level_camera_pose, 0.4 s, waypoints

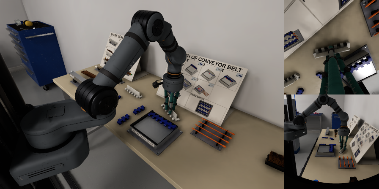R 149 557 706, 0 100 0, 78 0 -63, 28. Base. Camera 589, 0 55 84, 100 1 0
R537639426500600500578500437028 B500500500

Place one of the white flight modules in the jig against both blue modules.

R537639426500600500578500437000
